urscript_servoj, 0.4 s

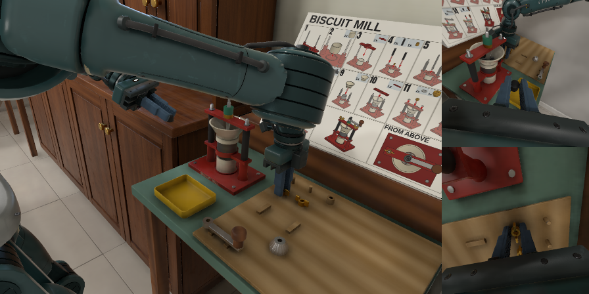R joints 71 41 -97 70 -99 68 -54, 526 -292 22, 0 -2 -100, 100 -6 0, 18. L joints 46 42 -76 121 -130 27 5, 386 -39 179, 28 -86 -42, -95 -32 1, 17. Torso joints 459. Base. Camera -46 -604 466, 66 59 -47, 68 -73 3
servoj([1.2330, 0.7119, -1.6887, 1.2277, -1.7288, 1.1813, -0.9436]) # right
rq_move(213) # right
servoj([0.8050, 0.7383, -1.3202, 2.1094, -2.2643, 0.4679, 0.0896]) # left
rq_move(216) # left
set_torso([0.459])
set_base([0.000, 0.000, 0.0000])

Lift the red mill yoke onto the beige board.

servoj([1.2416, 0.7193, -1.6869, 1.2412, -1.7277, 1.1908, -0.9392]) # right
rq_move(186) # right
rq_move(254) # left
set_base([0.000, 0.000, 0.0001])
